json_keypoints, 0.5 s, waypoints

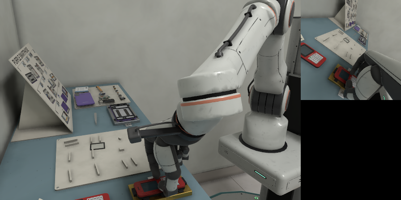R 592 156 20, 0 -3 -100, -14 -99 3, 9, tips 25 44 157, 24 88 159, 9 62 106, -14 57 94, -31 56 85. Base. Camera 829 577 394, -43 -84 -34, -89 45 -1
{"arm": {"points": [592.1, 159.1, 140.0, 593.8, 170.3, 19.6, 589.6, 141.4, 20.5], "thumb": [25.0, 44.4, 157.4], "index": [24.5, 88.0, 159.4], "middle": [9.2, 61.7, 105.7], "ring": [-14.3, 56.9, 93.9], "little": [-30.6, 55.6, 84.8]}, "base": [0.0, 0.0, 0.000]}

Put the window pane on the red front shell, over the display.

{"arm": {"points": [586.8, 150.5, 155.7, 594.6, 154.9, 35.1, 594.8, 124.5, 37.8], "thumb": [24.7, 41.7, 155.0], "index": [25.0, 91.5, 157.0], "middle": [9.2, 61.7, 105.9], "ring": [-14.3, 57.7, 93.9], "little": [-30.3, 55.6, 84.9]}, "base": [-0.1, 0.0, 0.000]}
